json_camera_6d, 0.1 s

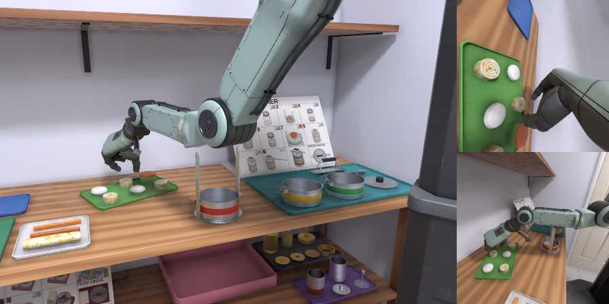R -330 51 1178, 10 64 76, -99 -5 17, 26, tips 19 25 149, 20 87 150, 8 53 89, -14 48 80. Base. Camera 433, 1 -97 -26
{"arm": {"position": [-0.330, 0.051, 1.178], "rotation": [-0.141, 0.763, -0.630, -0.985, -0.046, 0.166], "gripper": 0.026, "thumb": [0.019, 0.025, 0.149], "index": [0.020, 0.087, 0.150], "middle": [0.008, 0.053, 0.089], "ring": [-0.014, 0.048, 0.080]}, "base": [0.000, 0.000, 0.000]}

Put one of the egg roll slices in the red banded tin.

{"arm": {"position": [-0.341, 0.052, 1.183], "rotation": [-0.197, 0.760, -0.619, -0.971, -0.063, 0.232], "gripper": 0.027, "thumb": [0.020, 0.024, 0.149], "index": [0.020, 0.088, 0.150], "middle": [0.008, 0.052, 0.089], "ring": [-0.014, 0.048, 0.080]}, "base": [0.000, 0.000, 0.000]}
